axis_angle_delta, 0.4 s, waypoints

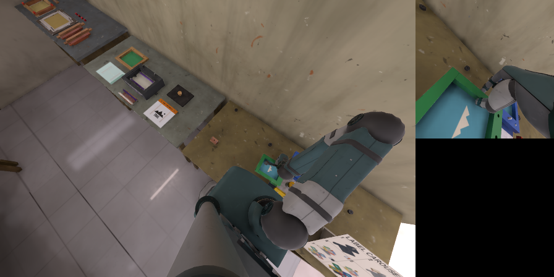R 408 -3 965, -2 -6 -100, 100 4 -2, 4, tips 15 34 124, 18 60 125, 7 45 63. Base. Camera -18 210 1853, 27 24 -93, 66 -75 0

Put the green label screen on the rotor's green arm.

position: 0.0 -0.1 -0.3; rotation: 0.71 0.57 -0.40 0.3; gripper: 0.0; thumb: 0.4 2.6 -1.1; index: 0.2 -2.5 -1.1; middle: 0.0 0.0 0.0
